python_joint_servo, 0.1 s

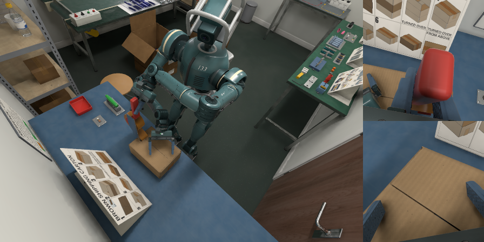R joints 49 7 -73 94 -156 56 32, 473 163 120, 50 59 -63, 76 -64 0, 110. L joints 109 11 -94 104 -117 93 98, 496 -16 339, 71 9 -70, 10 -99 -2, 22. Torso joints 430. Base. Camera 748 452 1019, -46 -33 -82, -71 70 11
right.servo_j([0.850, 0.115, -1.270, 1.638, -2.721, 0.979, 0.560])
right.gripper.move(0.110)
left.servo_j([1.894, 0.184, -1.635, 1.819, -2.047, 1.632, 1.716])
left.gripper.move(0.022)
torso.move(0.430)
base.move(0.000, 0.000, 0.000)

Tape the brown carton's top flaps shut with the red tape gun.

right.servo_j([0.826, 0.138, -1.278, 1.734, -2.751, 1.053, 0.596])
left.servo_j([1.887, 0.187, -1.642, 1.824, -2.054, 1.627, 1.723])
left.gripper.move(0.000)
